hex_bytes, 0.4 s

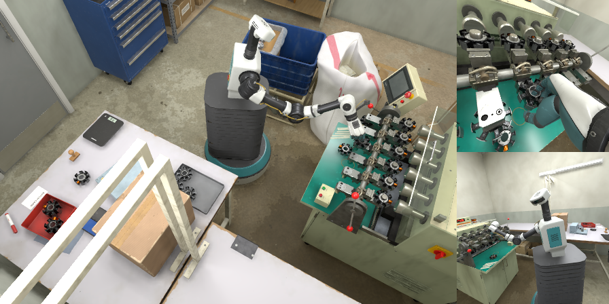R 744 1512 1042, 32 95 4, 26 -5 -96, 23, tips 15 20 124, 15 74 125, 6 43 72, -10 41 61, -22 40 56. Base. Camera 2469, 0 85 53, 100 0 0

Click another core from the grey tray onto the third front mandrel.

8368167677FC819800C0D7FC80380D80080080080080680C8018078218027FB81B800800800
